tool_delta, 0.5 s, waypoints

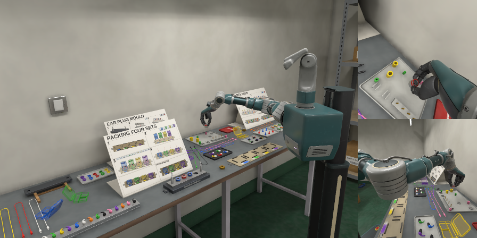R 169 547 1766, -1 100 0, -73 0 68, 16, tips 16 31 124, 24 63 125, 6 60 125, -10 41 58, -21 41 53. Base. Camera 668, -1 27 96, 100 5 0

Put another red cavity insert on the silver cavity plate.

R602426482499500500485t501517495i499493498m500490496r499501499l500500499 B500500500
